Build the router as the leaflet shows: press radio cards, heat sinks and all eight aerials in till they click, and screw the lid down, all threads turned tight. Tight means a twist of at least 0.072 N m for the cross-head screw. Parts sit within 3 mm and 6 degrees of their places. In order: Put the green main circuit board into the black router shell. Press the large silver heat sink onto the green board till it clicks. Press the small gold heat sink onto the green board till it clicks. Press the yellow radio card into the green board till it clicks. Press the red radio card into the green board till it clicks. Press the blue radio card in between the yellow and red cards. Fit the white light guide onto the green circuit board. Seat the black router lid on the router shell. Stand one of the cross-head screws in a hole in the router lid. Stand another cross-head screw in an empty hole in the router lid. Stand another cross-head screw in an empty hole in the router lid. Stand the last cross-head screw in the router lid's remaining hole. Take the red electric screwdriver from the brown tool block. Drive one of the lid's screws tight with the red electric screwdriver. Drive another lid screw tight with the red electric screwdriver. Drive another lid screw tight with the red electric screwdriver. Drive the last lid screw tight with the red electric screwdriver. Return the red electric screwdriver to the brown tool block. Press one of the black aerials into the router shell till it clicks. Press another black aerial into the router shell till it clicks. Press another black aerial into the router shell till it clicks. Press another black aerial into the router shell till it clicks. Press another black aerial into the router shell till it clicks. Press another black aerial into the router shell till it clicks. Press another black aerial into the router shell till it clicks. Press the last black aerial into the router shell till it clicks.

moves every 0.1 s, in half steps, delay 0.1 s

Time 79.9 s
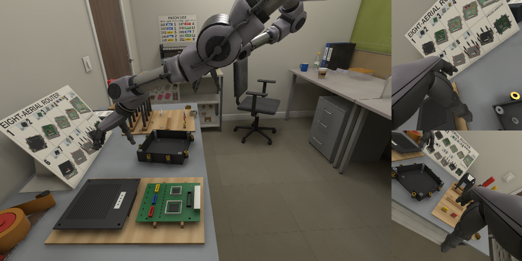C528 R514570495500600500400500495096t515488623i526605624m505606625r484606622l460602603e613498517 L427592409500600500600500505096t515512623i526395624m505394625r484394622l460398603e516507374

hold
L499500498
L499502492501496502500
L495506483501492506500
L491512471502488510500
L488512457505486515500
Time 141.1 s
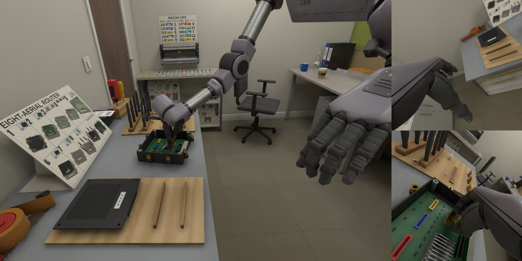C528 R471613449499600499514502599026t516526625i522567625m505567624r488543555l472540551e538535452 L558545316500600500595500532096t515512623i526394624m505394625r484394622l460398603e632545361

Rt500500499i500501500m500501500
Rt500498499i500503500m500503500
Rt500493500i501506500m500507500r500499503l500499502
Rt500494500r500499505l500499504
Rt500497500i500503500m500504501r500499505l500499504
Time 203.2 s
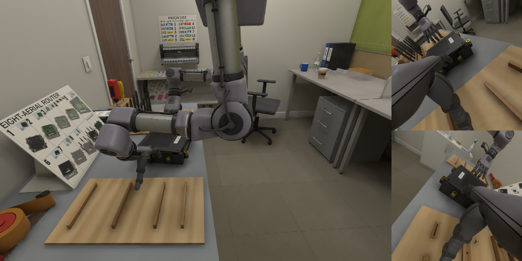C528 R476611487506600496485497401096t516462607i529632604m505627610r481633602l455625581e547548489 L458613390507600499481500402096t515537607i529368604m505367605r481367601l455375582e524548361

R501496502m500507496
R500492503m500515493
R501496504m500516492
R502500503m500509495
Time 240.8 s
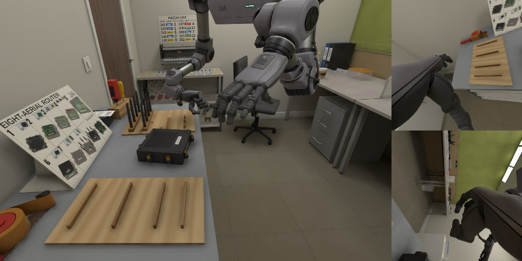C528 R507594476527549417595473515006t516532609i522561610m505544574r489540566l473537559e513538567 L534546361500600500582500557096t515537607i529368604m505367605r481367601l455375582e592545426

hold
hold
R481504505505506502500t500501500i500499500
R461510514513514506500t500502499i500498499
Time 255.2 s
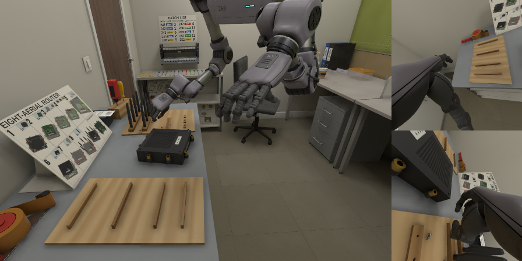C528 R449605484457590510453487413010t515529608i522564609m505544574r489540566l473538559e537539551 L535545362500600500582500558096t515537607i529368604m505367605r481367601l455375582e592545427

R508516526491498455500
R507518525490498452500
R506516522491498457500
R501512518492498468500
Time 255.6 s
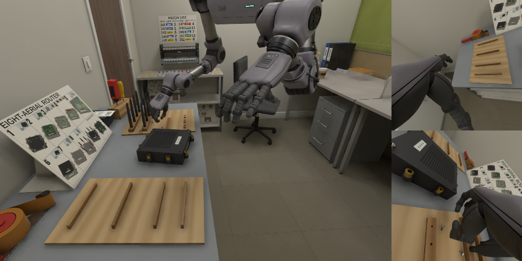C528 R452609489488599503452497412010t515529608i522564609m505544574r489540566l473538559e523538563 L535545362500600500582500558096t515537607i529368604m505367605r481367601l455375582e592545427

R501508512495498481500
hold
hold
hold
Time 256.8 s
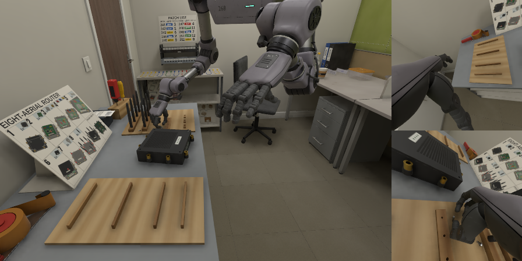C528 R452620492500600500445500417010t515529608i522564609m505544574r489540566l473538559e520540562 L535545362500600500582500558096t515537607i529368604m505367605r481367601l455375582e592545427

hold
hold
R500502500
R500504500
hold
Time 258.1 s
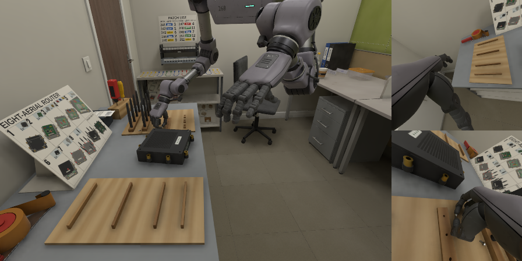C528 R452621492500600500445500417002t515534608i522557610m505544574r489540566l473538559e519540562 L535545362500600500582500558096t515537607i529368604m505367605r481367601l455375582e592545427

R500502500t501502499i500498498m500500498r500500498l500500498
Rm500500497r500500497
Rt501504499i500496499m500500497l500500497
Rm500500497r500500497
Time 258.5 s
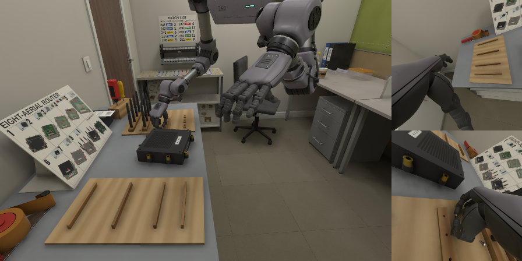C528 R452621492500600500445500417002t515534608i522557609m505544572r489540564l473538558e519540562 L535545362500600500582500558096t515537607i529368604m505367605r481367601l455375582e592545427

Rm500500497r500500497l500500498
Rm500500497l500500498
Ri500496498m500500497r500500497l500500498
hold
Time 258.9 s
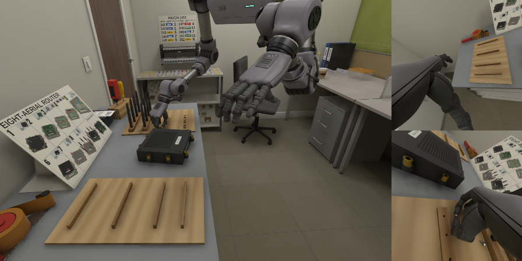C528 R452621492500600500445500417002t515534608i522557610m505544568r489540561l473538555e519540562 L535545362500600500582500558096t515537607i529368604m505367605r481367601l455375582e592545427

Rm500500498r500501498l500501498
hold
hold
R500494500
R500484500500502500500
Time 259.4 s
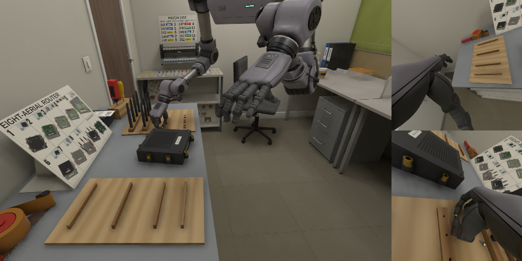C528 R452621492500600500445500417002t515534608i522557610m505544566r488541558l473539553e519540562 L535545362500600500582500558096t515537607i529368604m505367605r481367601l455375582e592545427

R501474498500512500500
R502466496500524500500
R503458493500542500500
R501456492502560501500
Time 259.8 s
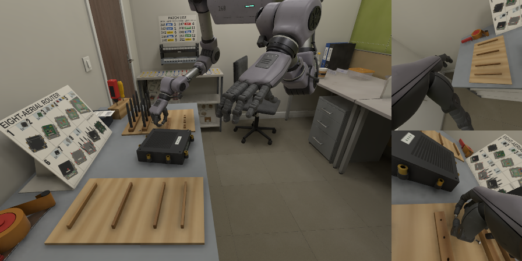C528 R452615491500600500434500425002t515533609i522556610m505544566r488541558l473539553e525539560 L535545362500600500582500558096t515537607i529368604m505367605r481367601l455375582e592545427

R498464495502572501500
R496476500500580500500
R493492506501586503500
R493506510502588501500
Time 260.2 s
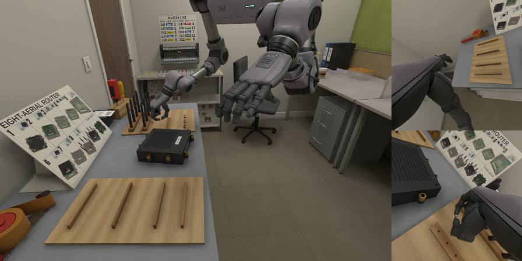C528 R452608491501600499404501472002t515533609i522556610m505544566r488541558l473539553e535541548 L535545362500600500582500558096t515537607i529368604m505367605r481367601l455375582e592545427

R492516514502588501500
R492524518502588501500
R494528519502588501500
R495528522502590501500
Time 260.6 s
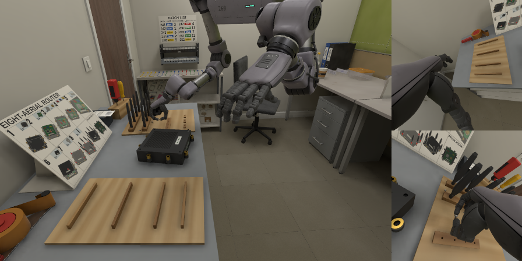C528 R451612495500600499407501538002t515533609i522556610m505544566r488541558l473539553e532544537 L535545362500600500582500558096t515537607i529368604m505367605r481367601l455375582e592545427

R497528523503590499500
R502526520503584499500
R503522514503568499500
R504520511503552499500
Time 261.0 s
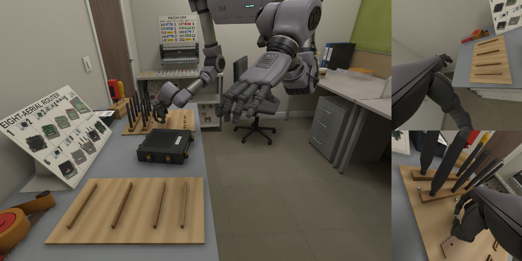C528 R450617499499600499449500586002t515533609i522556610m505544566r488541558l473539553e522548528 L535545362500600500582500558096t515537607i529368604m505367605r481367601l455375582e592545427

R501518507501530498500
R501516503501512498500
hold
R500504500
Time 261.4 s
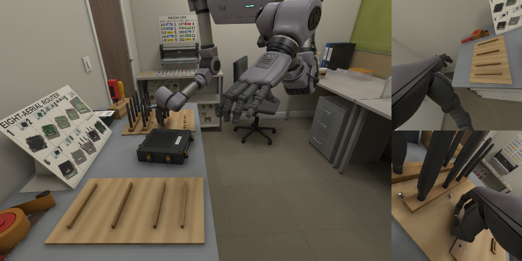C528 R451621500500600500467500594002t515533609i522556610m505544566r488541558l473539553e519549526 L535545362500600500582500558096t515537607i529368604m505367605r481367601l455375582e592545427

hold
hold
Rt500503499i500498499r500501500
Rt500501500i500499500
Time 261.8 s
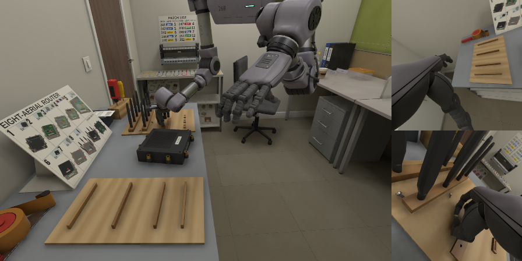C528 R451621500500600500466500594002t515533609i522556610m505544566r488541558l473539553e519549526 L535545362500600500582500558096t515537607i529368604m505367605r481367601l455375582e592545427

Rt500499500i500501500r500499500
Rr500499500
R500500500t500498500i500501500
Ri500502500
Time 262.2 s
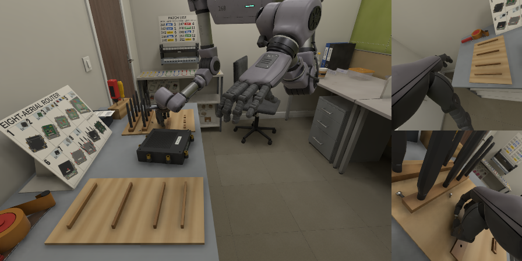C528 R451621500500600500466500594003t515533609i522557610m505544566r488541558l473539553e519549526 L535545362500600500582500558096t515537607i529368604m505367605r481367601l455375582e592545427

Rt500497500i500504500m500500501r500500501l500500501
Rt501494500i501508500m500500504r500500504l500499503
Rt501496500m500500506r500499505l500499505
Ri500504500m500500506r500499505l500499505
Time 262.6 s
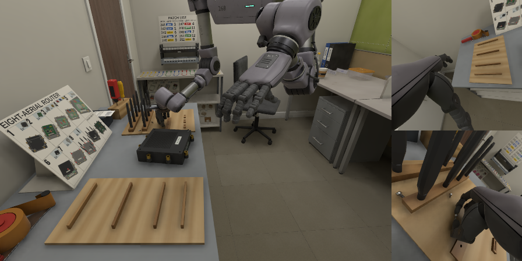C528 R451621500500600500466500594010t515528608i522563610m505544568r489541561l473538555e519549526 L535545362500600500582500558096t515537607i529368604m505367605r481367601l455375582e592545427

R500498500t500501500m500500504r500500504
R500486500500498500500l500500502
R500474500500494500500t500503500i500498500m500500502
R500476500500480500500t500501500i500499500m500500501
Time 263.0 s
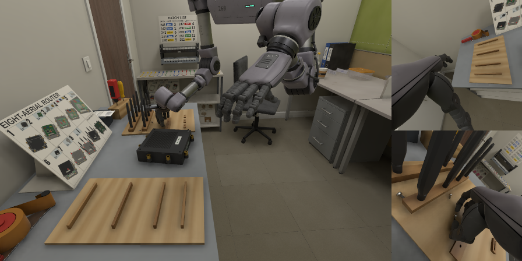C528 R451619500500600500465500594011t516528608i523565610m505544573r489540566l473537559e520548527 L535545362500600500582500558096t515537607i529368604m505367605r481367601l455375582e592545427

R500486500500460500500t500503499i500497499m500500499r500500499l500500499
R497490501500440500500t499500500i500498500m500500501r500500501l500500501
R496488500500426500500t500503500i500496500m500500501l500500501
R497488501500418500500t500501500i500498500m500500501r500500501l500500501
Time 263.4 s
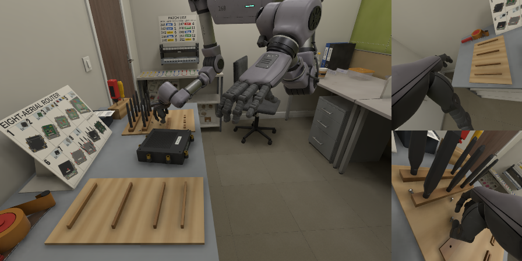C528 R450616500501600500435500576008t515530608i522562610m505544574r489540566l473537559e527546534 L535545362500600500582500558096t515537607i529368604m505367605r481367601l455375582e592545427

R497490501497414501500t501503499i500496498m500500497r500500497l500500498
R497492503497414501500t500501500i500499500m500500499r500500499l500500499
R495492502499414502500i500499500
R497490503497416501500t500502499i500497499m500500499r500500499l500500499
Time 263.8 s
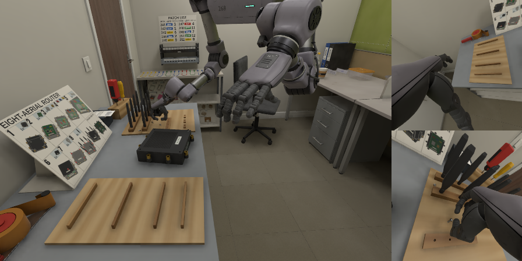C528 R449613500500600501402500521004t516532608i522559609m505544573r489540565l473538559e532542549 L535545362500600500582500558096t515537607i529368604m505367605r481367601l455375582e592545427

R497490503498426499500t500499500i500500501m500500501r500500501l500500501
R497490503498444499500t500500501i500501501
R496492500498462499500t500500501
R499496502498480499500
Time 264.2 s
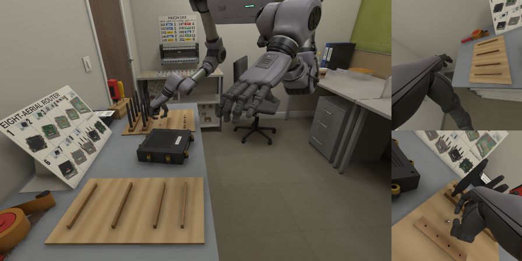C528 R449611501500600501404500471004t516533608i522559610m505544574r489540566l473537559e529538561 L535545362500600500582500558096t515537607i529368604m505367605r481367601l455375582e592545427

R500498500
hold
hold
R498520499500498500500
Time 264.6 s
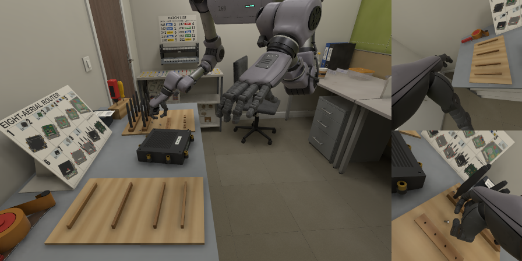C528 R449611501500600500406500466003t516533609i522559610m505544574r489540566l473538560e528538562 L535545362500600500582500558096t515537607i529368604m505367605r481367601l455375582e592545427

R498538499499494502500
R498538499499494502500
R499532502
R500526500
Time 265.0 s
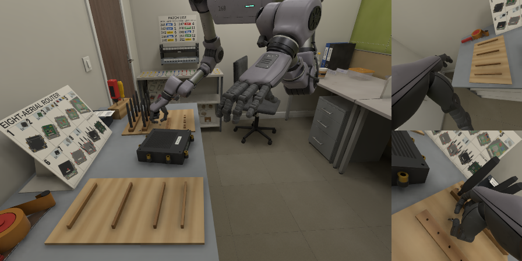C528 R448619501500600500407500463003t516533609i522559610m505544574r489540566l473538560e526539561 L535545362500600500582500558096t515537607i529368604m505367605r481367601l455375582e592545427

R500518500
R500510500
Rt500502500i500498500
Rt500505500i500495500
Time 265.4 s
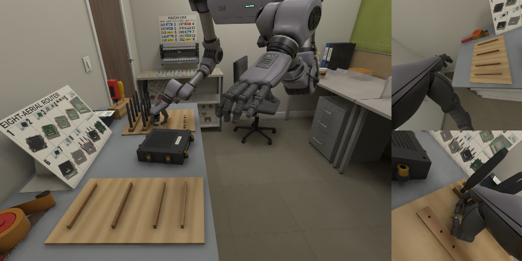C528 R448621501500600500407500463003t516534609i522559610m505544574r489540566l473538560e526539560 L535545362500600500582500558096t515537607i529368604m505367605r481367601l455375582e592545427

Rt500505500i500495500
Rt500504500i500494500
Rt500500499i500499499
Rt501502498i500497497m500500498r500500498l500500498
